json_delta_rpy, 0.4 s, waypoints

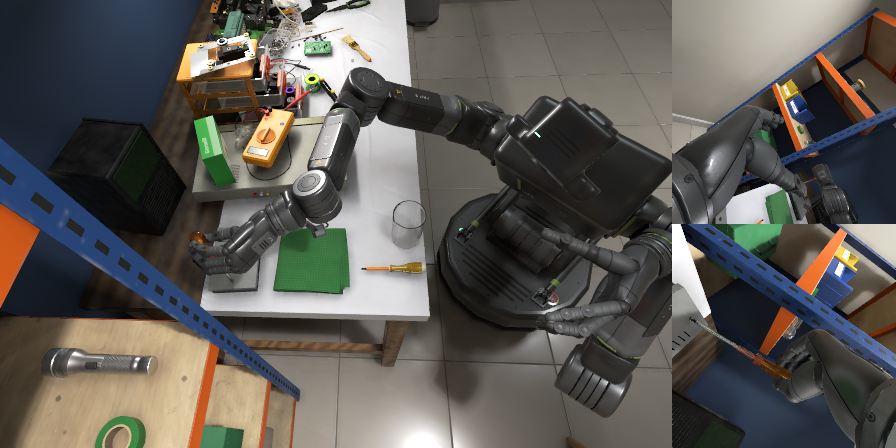R 844 -336 948, 56 -81 -18, 81 58 -10, 15, tips 15 30 124, 21 60 125, 4 60 124, -13 59 121, -28 57 110. L 530 99 1048, 58 -82 5, -82 -57 8, 96, tips 15 12 123, 21 -106 124, 4 -106 125, -13 -107 122, -28 -104 102. Camera 847 73 1530, -30 -42 -86, -74 67 -7

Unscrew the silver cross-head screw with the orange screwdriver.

{"right": {"position": {"x": -1.0, "y": -1.2, "z": -3.9}, "rotation": {"roll": 0.0, "pitch": 0.1, "yaw": 1.7}, "grip": 0.00, "thumb": {"thumb_x": 4.4, "thumb_y": 43.2, "thumb_z": -22.0}, "index": {"index_x": -1.7, "index_y": -28.5, "index_z": -14.8}, "middle": {"middle_x": 0.3, "middle_y": -8.8, "middle_z": -3.9}, "ring": {"ring_x": 0.6, "ring_y": -5.6, "ring_z": -2.1}}, "left": {"position": {"x": -0.4, "y": -0.3, "z": 0.1}, "rotation": {"roll": 0.0, "pitch": 0.0, "yaw": -0.1}}}
